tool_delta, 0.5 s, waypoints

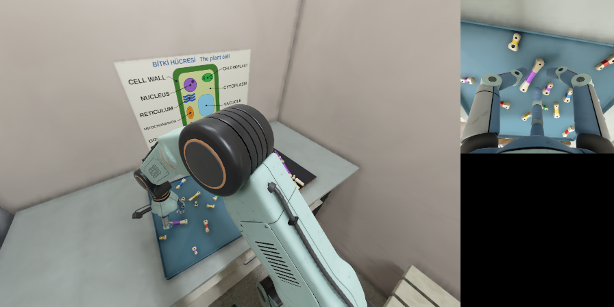R -232 604 329, 0 100 0, -13 0 99, 36, tips 0 -26 147, 23 13 146, -23 13 147. Base. Camera 646, 0 64 77, 100 0 0

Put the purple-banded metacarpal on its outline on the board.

R502500522500500500501t500500499i500500500m500500500 B500500500
